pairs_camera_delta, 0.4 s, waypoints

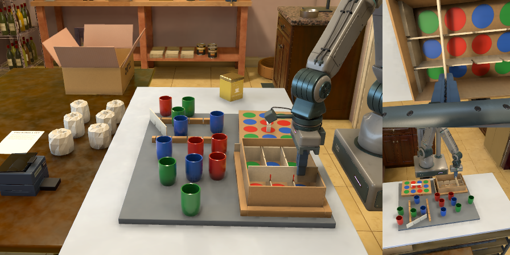R 277 106 1010, 1 91 42, 4 -42 90, 2. Base. Camera 632, 0 -90 -43

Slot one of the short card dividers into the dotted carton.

position x=+0 y=+25 z=+12 rotation rx=+0.0 ry=-0.1 rz=+0.0 grip=+2 | base forward=+0 left=+0 turn_left=+0.0
